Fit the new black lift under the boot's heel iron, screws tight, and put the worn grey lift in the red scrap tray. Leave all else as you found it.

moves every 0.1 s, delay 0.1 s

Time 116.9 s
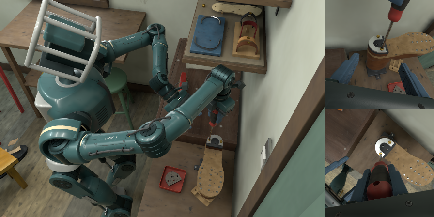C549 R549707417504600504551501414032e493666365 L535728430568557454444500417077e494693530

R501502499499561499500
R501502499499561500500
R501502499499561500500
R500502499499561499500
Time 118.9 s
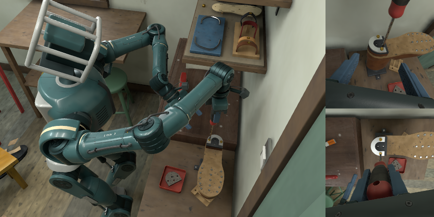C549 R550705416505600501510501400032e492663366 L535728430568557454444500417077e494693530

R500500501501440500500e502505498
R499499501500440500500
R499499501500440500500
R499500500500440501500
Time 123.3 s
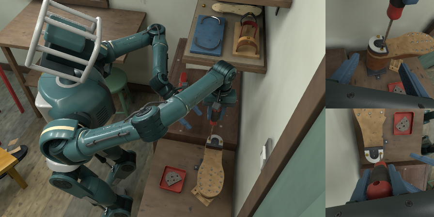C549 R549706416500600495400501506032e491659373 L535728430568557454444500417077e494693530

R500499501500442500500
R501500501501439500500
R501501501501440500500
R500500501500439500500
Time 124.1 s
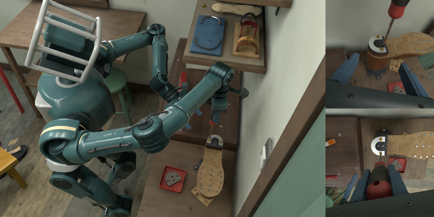C549 R549705416505600501510501400032e492663366 L535728430568557454444500417077e494693530

R499500500500439500500
R499500500500439500500
R499500501500439501500
R499500501501439500500
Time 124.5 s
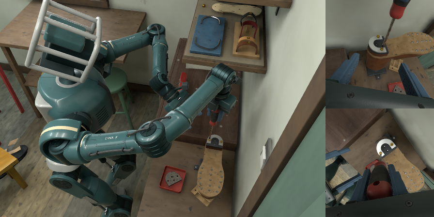C549 R549705417502600505583501445032e493666365 L535728430568557454444500417077e494693530

R499500501501440500500
R499500499500440500500
R499499500500439500500e502501508
R499500500500439500500
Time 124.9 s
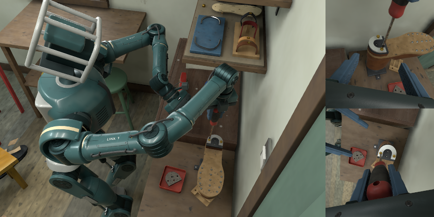C549 R549705417498600505596501530032e495669367 L535728430568557454444500417077e494693530

R499499499500439500500
R500500499500439501500
R500500499500440501500
R500500500500444500500
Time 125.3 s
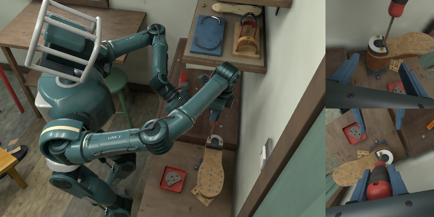C549 R549705416494600501537501593032e496670370 L535728430568557454444500417077e494693530

R500500500500464500500
R500500500500485500500
hold
hold
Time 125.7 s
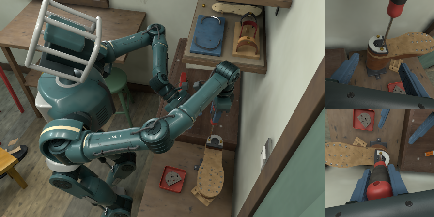C549 R549705416495600499494501600032e496671371 L535728430568557454444500417077e494693530

R500504500
R500508500500504500500
R500508500500525500500
R500503501500547500500
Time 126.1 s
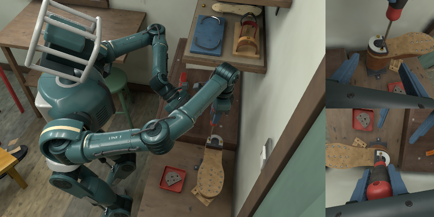C549 R549707416495600499500501600032e496672371 L535728430568557454444500417077e494693530

R500502501500558500500
R500502501500561500500
R501502501500561500500e497495492
R501502501500562500500
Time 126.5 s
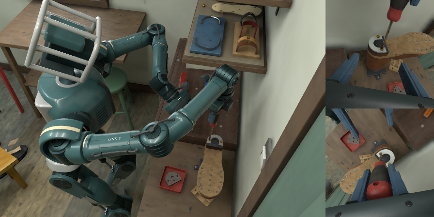C549 R549707417496600503574501567032e496672368 L535728430568557454444500417077e494693530

R501502501500562500500
R501502500500562500500
R501502500500561500500
R501502500499561500500
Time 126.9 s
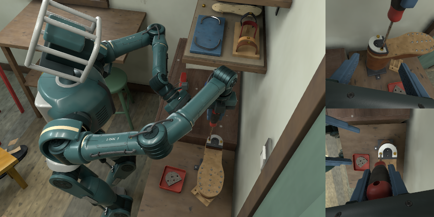C549 R549707417500600506599501484032e495669365 L535728430568557454444500417077e494693530

R501502500499561500500
R501502500500561500500e496491499
R501502499500561500500
R501502499499561500500
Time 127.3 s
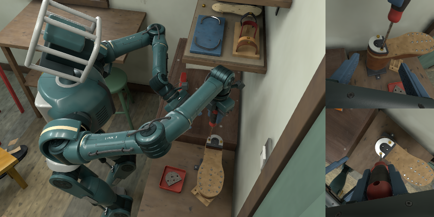C549 R549707417504600504550501413032e493666364 L535728430568557454444500417077e494693530

R500502500499561500500
R500502499499561500500
R500502499499561500500
R500502499499561500500
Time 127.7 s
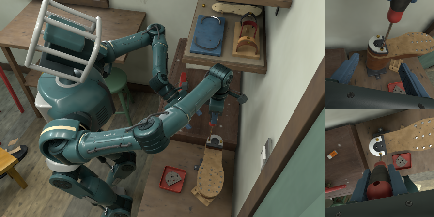C549 R549707416505600499464501407032e492663366 L535728430568557454444500417077e494693530

R500502499499561500500
R500502499499561499500e497492509
R499502500499562499500
R500501500499557500500
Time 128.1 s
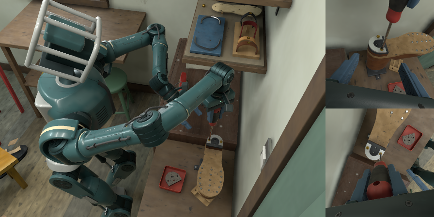C549 R549707416503600496409501458032e491660370 L535728430568557454444500417077e494693530

R500497500499537500500
R500493500500510500500
R500493500500478499500
R500496500500453500500
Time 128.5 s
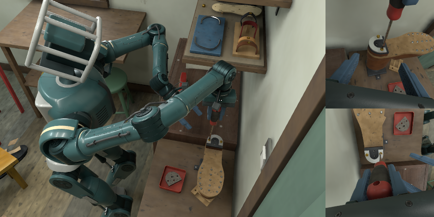C549 R549706416500600495400501506032e491659372 L535728430568557454444500417077e494693530

R501500500500442500500
R501500500501440501500
R501500501501439501500
R500499501500439500500
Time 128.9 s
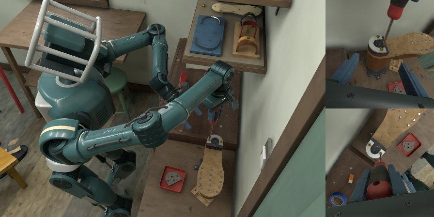C549 R549705416504600497429501430032e491660369 L535728430568557454444500417077e494693530

R500500501500439500500
R500500501501440500500e501504494
R500500501501440500500
R499500501500439500500
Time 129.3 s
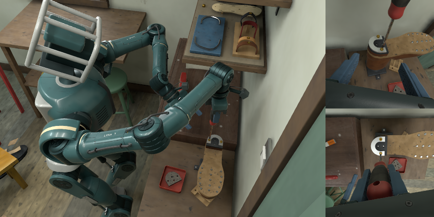C549 R549705416505600502509501400032e492663366 L535728430568557454444500417077e494693530

R499500501500439501500
R500500500500440501500
R499500501501440500500
R499499501501439500500
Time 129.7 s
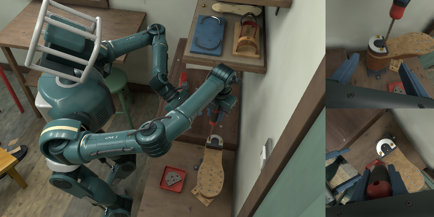C549 R549705417502600505583501444032e493666365 L535728430568557454444500417077e494693530

R499499500500439500500
R499500500500439500500
R499500500500439500500
R499500499500439501500
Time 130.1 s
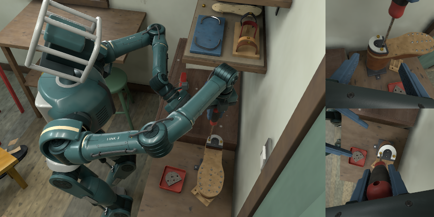C549 R549705417498600505596501530032e495669367 L535728430568557454444500417077e494693530

R500500499500439501500
R500500500500439500500
R500500500501440500500
R500500499500444501500
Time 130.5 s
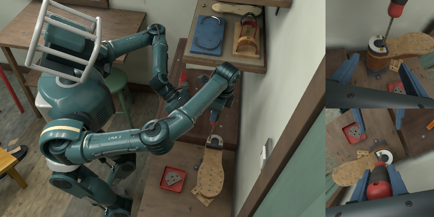C549 R549705417495600502547501588032e496671370 L535728430568557454444500417077e494693530

R500500499500464500500
R499500500500486500500
hold
R500499500
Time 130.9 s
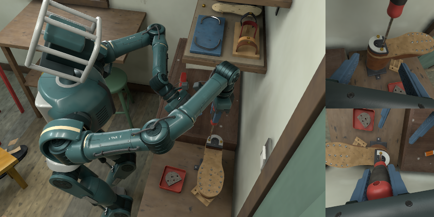C549 R548705416495600499495501600032e496672371 L535728430568557454444500417077e494693530

R500499500500500500500
R500500500
R500505500
R500509500500504500500e500500497
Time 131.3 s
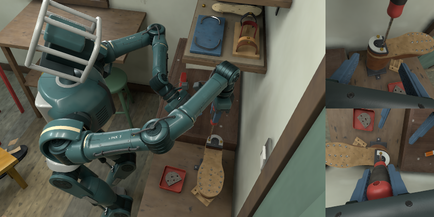C549 R549706416495600499495501600032e496672371 L535728430568557454444500417077e494693530

R500506501500525500500
R500502501500547500500
R501502501500558500500
R501502501500561500500
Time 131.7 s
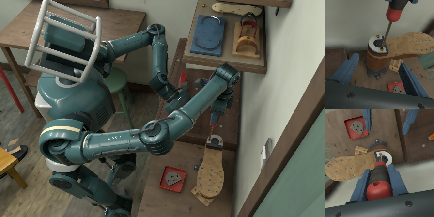C549 R548707417494600501539501592032e496671370 L535728430568557454444500417077e494693530

R501502501500561500500
R501502501499561499500
R501502500499561500500
R501502500500560500500
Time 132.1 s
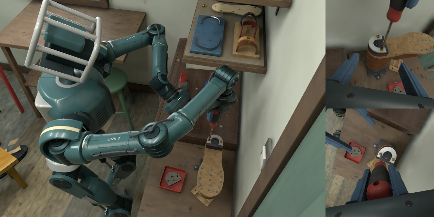C549 R549707417498600505596501528032e495671367 L535728430568557454444500417077e494693530

R501502499500561500500
R501502500499561500500e496492496
R501502500499561500500
R501502500499560500500
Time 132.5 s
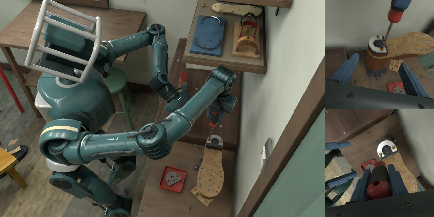C549 R549707417502600505582501443032e494668365 L535728430568557454444500417077e494693530

R500502499500561500500
R500502499500561500500
R500502499500561500500
R500502499499560500500
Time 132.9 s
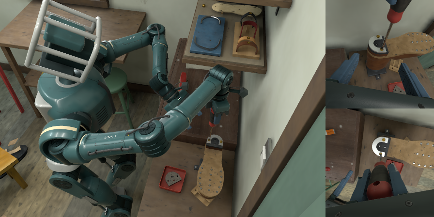C549 R549707416506600502507501400032e493665364 L535728430568557454444500417077e494693530

R500502500499560500500e497491509
R500502499499561500500
R500502499500561500500
R500502499500561500500
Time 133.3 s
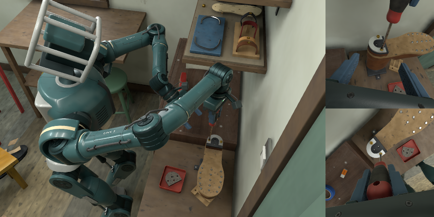C549 R549707416505600497427501431032e492662368 L535728430568557454444500417077e494693530

R500502500499560500500
R500501500499557500500
R500497500499536500500
R500493500500510500500
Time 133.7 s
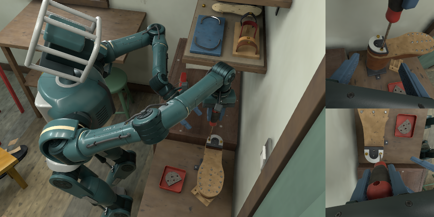C549 R549707416500600494400500507032e491660372 L535728430568557454444500417077e494693530

R500492500500478499500
R500496500500453500500
R501500500500441500500
R501501500501439501500e501503491
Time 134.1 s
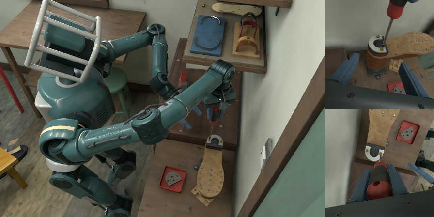C549 R549705416503600495406501467032e491660371 L535728430568557454444500417077e494693530

R500500501501440501500
R500499501501440500500
R500500501500440500500
R500500501500439500500
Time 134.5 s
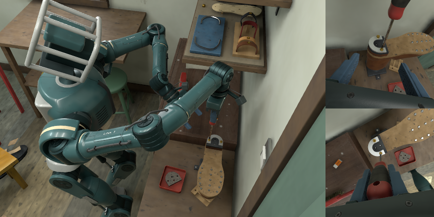C549 R549705416506600499465501406032e492662367 L535728430568557454444500417077e494693530

R500500501501439500500
R500500501501439500500
R499500501500439500500
R499500501500439500500
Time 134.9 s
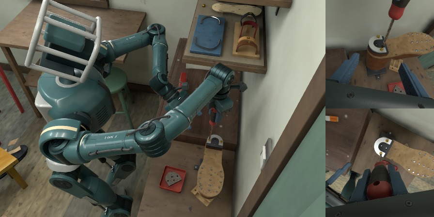C549 R549705417505600504552501414032e493665365 L535728430568557454444500417077e494693530

R499499500500440501500
R499500500500440501500
R499500500500439500500
R499500501501439500500e502502506
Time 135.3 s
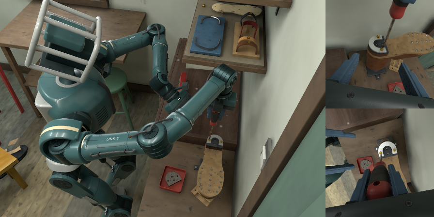C549 R549706417500600505599501485032e494669365 L535728430568557454444500417077e494693530

R499500500501439501500
R500499500500440500500
R500500499500439500500
R499500499500439500500
